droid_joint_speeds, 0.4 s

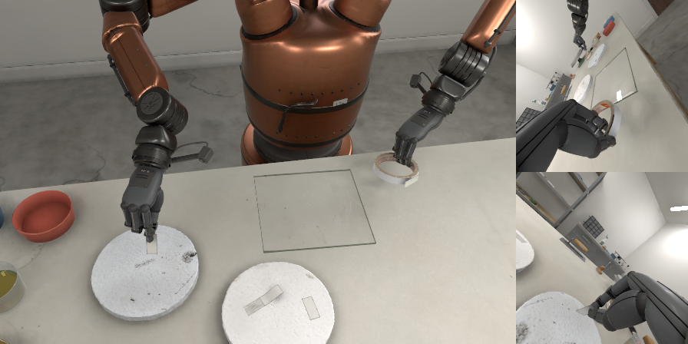R joints 66 73 70 87 28 -40 -101, 645 -429 104, 42 -9 -90, 84 -35 42, 0, tips 12 31 104, 15 38 104, 5 38 53, -8 36 46. L joints 31 49 30 114 -46 2 -35, 489 94 64, 13 -4 -99, -49 86 -10, 1, tips 12 -31 104, 17 -46 105, 2 -44 104, -10 -46 102. Torso joints 120. Camera 1086 -317 697, -68 11 -72, 15 99 1

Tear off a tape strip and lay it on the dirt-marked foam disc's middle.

[-0.17, 0.24, -0.04, -0.16, -0.48, -0.53, 0.31, 0.99, 0.000, 0.000, 0.000, 0.000, 0.000, 0.000, 0.000, 0.000, 0.000, 0.000, 0.000, 0.000, -0.25, -0.01, -0.25, -0.10, 0.88, 0.07, -0.45, 1.00, 0.000, 0.000, 0.000, 0.000, 0.000, 0.000, 0.000, 0.000, 0.000, 0.000, 0.000, 0.000, 0.002]
